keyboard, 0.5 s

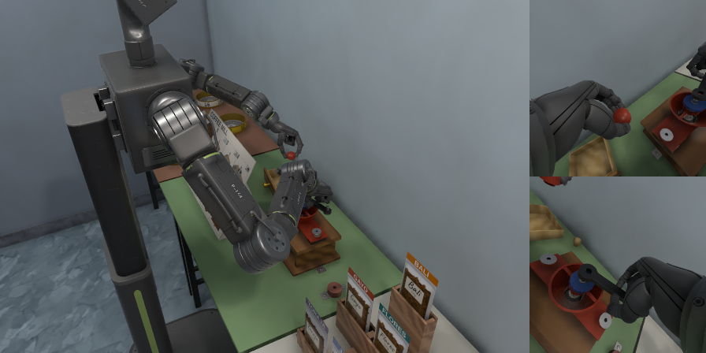R 111 848 1058, -6 100 8, 79 0 61, 5, tips 15 26 90, 15 49 92, 6 37 53, -8 34 48, -18 34 44. L 49 796 1263, 8 93 -37, -98 0 -20, 23, tips 13 -20 104, 20 -56 105, 6 -56 105, -9 -36 47, -18 -35 43. Base. Camera 1058, -3 57 82, 100 5 0

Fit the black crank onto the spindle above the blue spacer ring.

R> d3 f5 w2 i1 q1 x5 L> x15
